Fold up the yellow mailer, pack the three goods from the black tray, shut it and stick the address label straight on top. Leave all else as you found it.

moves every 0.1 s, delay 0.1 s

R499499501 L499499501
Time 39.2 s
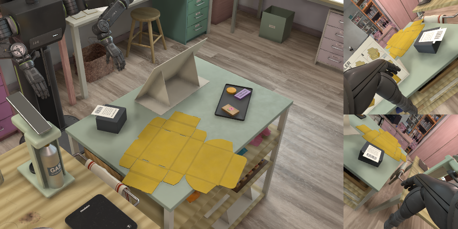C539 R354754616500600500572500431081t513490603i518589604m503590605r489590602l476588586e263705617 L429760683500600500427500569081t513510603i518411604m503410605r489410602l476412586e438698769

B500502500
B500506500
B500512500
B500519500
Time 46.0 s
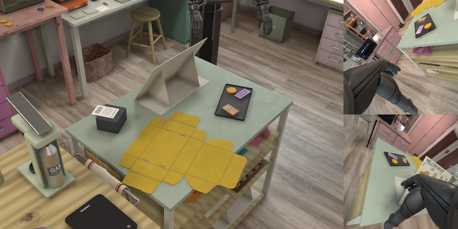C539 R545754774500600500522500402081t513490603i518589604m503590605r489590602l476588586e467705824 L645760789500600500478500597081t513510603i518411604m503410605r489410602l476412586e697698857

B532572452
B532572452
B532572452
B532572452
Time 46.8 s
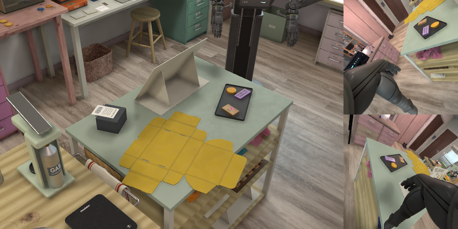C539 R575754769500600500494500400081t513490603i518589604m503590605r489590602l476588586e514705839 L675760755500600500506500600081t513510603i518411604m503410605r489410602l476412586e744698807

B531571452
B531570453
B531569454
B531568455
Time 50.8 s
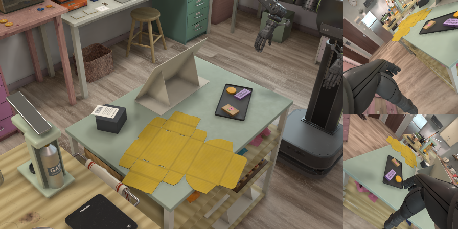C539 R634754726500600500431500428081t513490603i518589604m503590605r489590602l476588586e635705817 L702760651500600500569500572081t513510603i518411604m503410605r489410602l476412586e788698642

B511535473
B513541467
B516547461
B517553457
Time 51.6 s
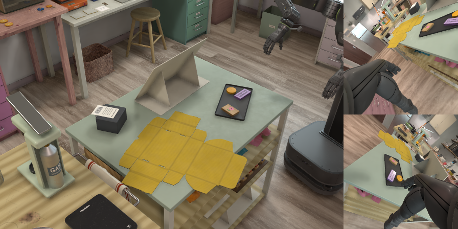C539 R646754715500600500417500445081t513490603i518589604m503590605r489590602l476588586e665705806 L695760627500600500583500555081t513510603i518411604m503410605r489410602l476412586e778698602

B523569444
B524569444
B524568445
B523567446
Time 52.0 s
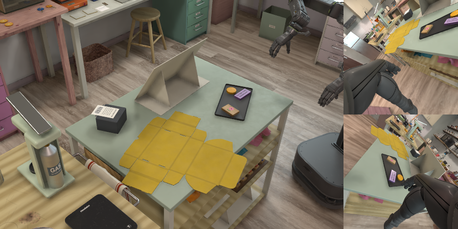C539 R653754706500600500409500459081t513490603i518589604m503590605r489590602l476588586e686705793 L687760611500600500591500541081t513510603i518411604m503410605r489410602l476412586e764698574

B522565448
B520561451
B519556454
B517551459
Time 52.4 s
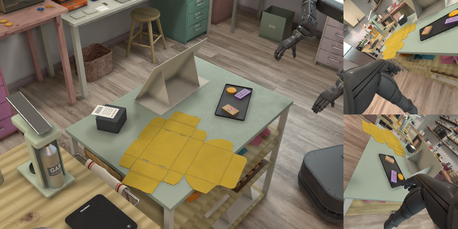C539 R657754697500600500404500473081t513490603i518589604m503590605r489590602l476588586e704705777 L677760598500600500596500527081t513510603i518411604m503410605r489410602l476412586e747698549

B515546463
B512539469
B510532474
B507524481
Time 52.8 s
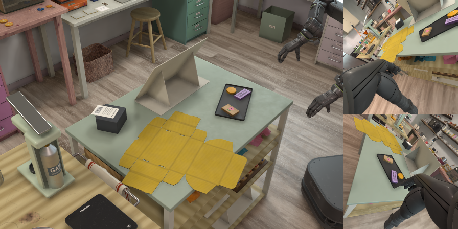C539 R659754690500600500401500484081t513490603i518589604m503590605r489590602l476588586e715705765 L669760590500600500599500517081t513510603i518411604m503410605r489410602l476412586e733698533

B505516487
B502508494
B502504497
B503505497
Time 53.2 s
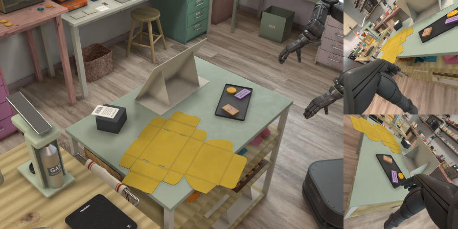C539 R660754688500600500401500487081t513490603i518589604m503590605r489590602l476588586e719705760 L666760588500600500599500513081t513510603i518411604m503410605r489410602l476412586e727698527

B507510495
B511517492
B514523489
B517528487
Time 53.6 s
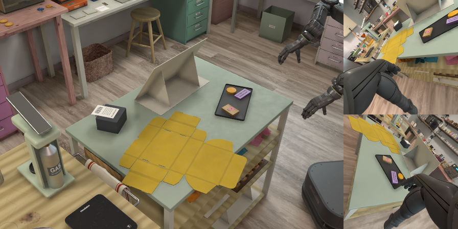C539 R658754686500600500401500489081t513490603i518589604m503590605r489590602l476588586e718705756 L662760585500600500599500512081t513510603i518411604m503410605r489410602l476412586e723698524

B520532485
B524537482
B526541480
B529545478
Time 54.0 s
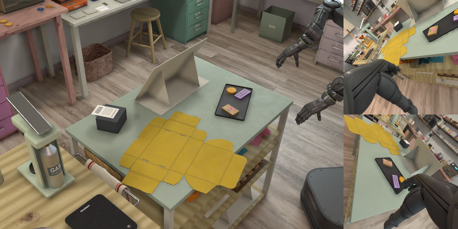C539 R654754677500600500400500493081t513490603i518589604m503590605r489590602l476588586e717705745 L653760576500600500600500507081t513510603i518411604m503410605r489410602l476412586e711698512

B531549476
B534552475
B536555473
B538558472
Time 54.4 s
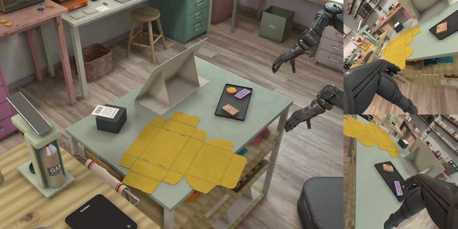C539 R645754663500600500400500500081t513490603i518589604m503590605r489590602l476588586e713705727 L637760562500600500600500500081t513510603i518411604m503410605r489410602l476412586e692698496

B539560471
B540561470
B540562469
B541563469
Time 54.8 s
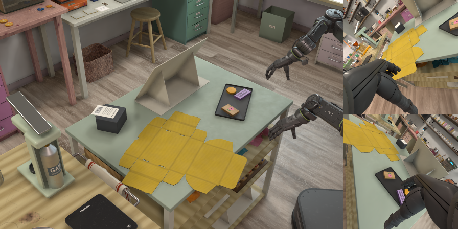C539 R634754647500600500400500509081t513490603i518589604m503590605r489590602l476588586e708705706 L617760548500600500600500491081t513510603i518411604m503410605r489410602l476412586e667698477

B541564469
B541564469
B541563470
B540561470
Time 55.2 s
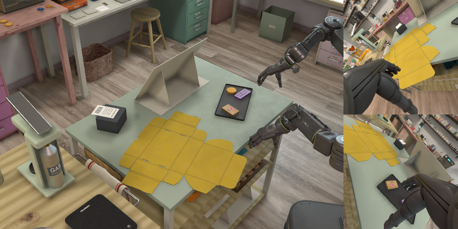C539 R621754632500600500402500518081t513490603i518589604m503590605r489590602l476588586e700705684 L595760534500600500598500482081t513510603i518411604m503410605r489410602l476412586e638698459

B539559471
B538558472
B536555473
B534552474
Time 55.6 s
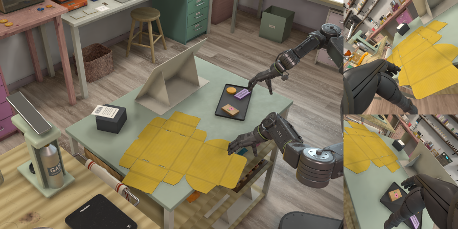C539 R607754619500600500404500526081t513490603i518589604m503590605r489590602l476588586e690705663 L573760524500600500597500474081t513510603i518411604m503410605r489410602l476412586e609698445

B531549476
B529546478
B526542480
B524537482
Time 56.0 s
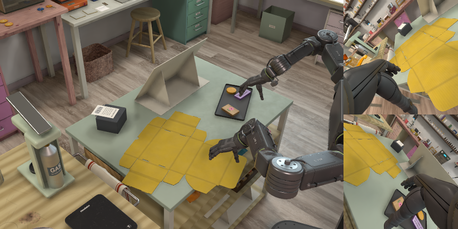C539 R595754609500600500406500533081t513490603i518589604m503590605r489590602l476588586e681705647 L555760516500600500594500467081t513510603i518411604m503410605r489410602l476412586e585698436

B521532484
B518528487
B514523489
B510517492
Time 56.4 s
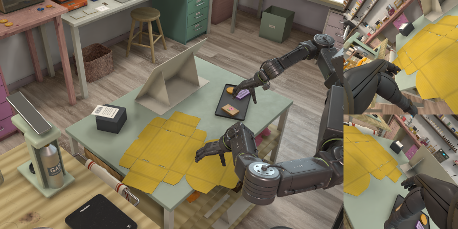C539 R587754603500600500407500537081t513490603i518589604m503590605r489590602l476588586e674705637 L543760513500600500593500463081t513510603i518411604m503410605r489410602l476412586e568698430

B507511494
B504506497
hold
hold
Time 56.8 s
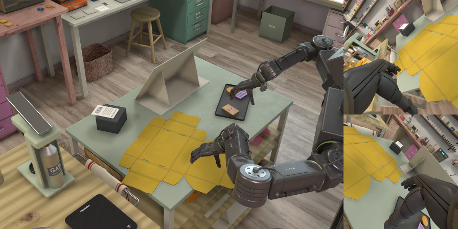C539 R585754601500600500408500539081t513490603i518589604m503590605r489590602l476588586e671705633 L539760511500600500592500462081t513510603i518411604m503410605r489410602l476412586e561698428

hold
hold
hold
R500500499
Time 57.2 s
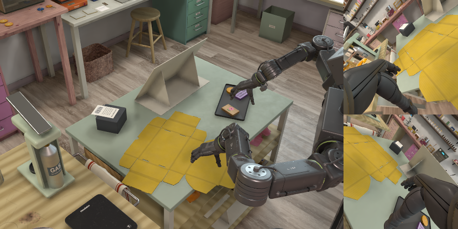C539 R585754602500600500408500539081t513490603i518589604m503590605r489590602l476588586e671705633 L539760512500600500592500462081t513510603i518411604m503410605r489410602l476412586e561698428

R501504499e499505500 L501505499e500505501
R501512499e499512500 L501512499e500513501
R501518499e499519500 L501518499e500519501
R501519499e499520500 L501519500e500520501
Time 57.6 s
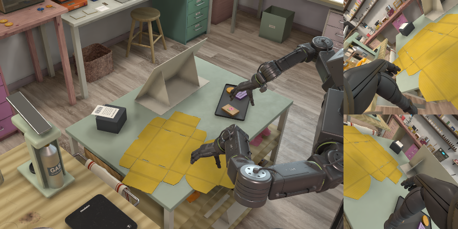C539 R585756602500600500408500539081t513490603i518589604m503590605r489590602l476588586e671706633 L539762512500600500592500462081t513510603i518411604m503410605r489410602l476412586e561699428

R501513500 Le499516501
hold
L501502499
R501500499
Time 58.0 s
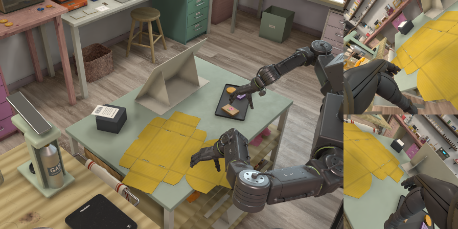C539 R585760602500600500408500538081t513490603i518589604m503590605r489590602l476588586e671711633 L539766512500600500592500462081t513510603i518411604m503410605r489410602l476412586e561704428

hold
hold
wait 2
L503501501500502500500
L505505504501504501500e498510500
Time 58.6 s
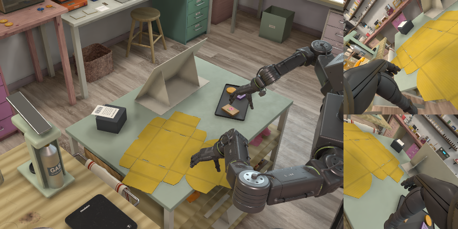C539 R585760602500600500408500539081t513490603i518589604m503590605r489590602l476588586e671711633 L539767512500600500592500462081t513510603i518411604m503410605r489410602l476412586e561705428

L508510507501508502500e497520499
L511514510502511503500e497533497
L514517511502513504500e497542497
Re499498500 L515519510503514506500e500552493
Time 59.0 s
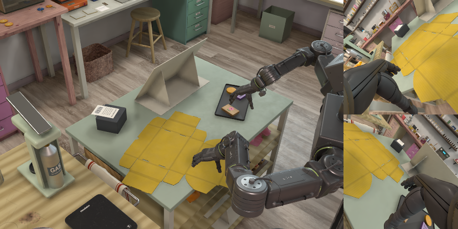C539 R585760602500600500408500539081t513490603i518589604m503590605r489590602l476588586e671711633 L541770514498600501589502454081t513510603i518411604m503410605r489410602l476412586e560709428

L514519507503513507500e504556490
L511519502504512509500e511560487
L508517497503509510500e516560484
L504515491502507511500e521555482
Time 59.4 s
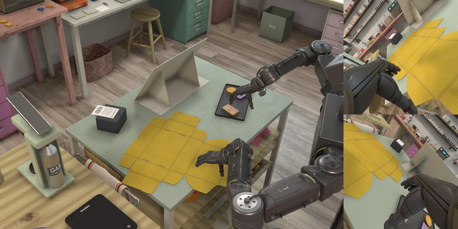C539 R585760602500600500408500539081t513490603i518589604m503590605r489590602l476588586e671711633 L545776517491600505581510442081t513510603i518411604m503410605r489410602l476412586e561726426

L501514485501504512500e524548481
L499512482500502512500e525541482
L498510481499500511500e523532484
L498507482498499509500e519524487
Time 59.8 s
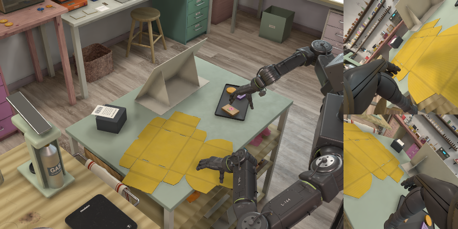C539 R585760602500600500408500538081t513490603i518589604m503590605r489590602l476588586e671710633 L545780513479598507576520438081t513510603i518411604m503410605r489410602l476412586e568741420

L498505486498499506500e514516491
Le509510495
L500501495
hold
